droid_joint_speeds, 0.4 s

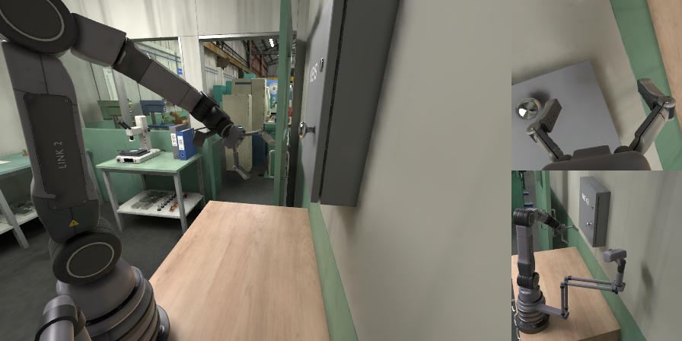R joints -6 0 121 -63 65 15, 331 -127 467, 23 -79 -57, -28 51 -82, 92. Camera 42 -431 607, 63 69 -35, 74 -67 0

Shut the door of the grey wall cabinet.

done
